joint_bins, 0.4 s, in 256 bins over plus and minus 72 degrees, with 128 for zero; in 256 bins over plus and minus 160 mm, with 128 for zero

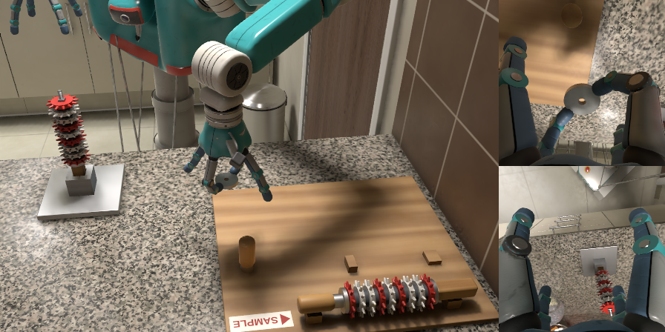R joints 100 13 -52 86 97 -110 5, 349 60 1178, 0 0 -100, 0 100 0, 126, tips 0 -73 123, 72 0 123, 0 72 123, -72 0 123. L joints 55 110 -70 99 -73 73 17, 334 596 1025, -1 0 -100, 97 26 -1, 34, tips 0 24 111, 80 0 120, 0 -23 111, -81 0 120. Torso joints 499. Base. Camera 800 1115 1568, -57 -57 -59, -70 71 0

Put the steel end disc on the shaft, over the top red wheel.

128 128 128 128 128 128 128 255 128 128 128 128 128 128 128 128 128 128 128 128 141 113 140 134 123 147 150 39 128 128 128 124 128 129 128 128 128 128 128 128 128 128 128 128
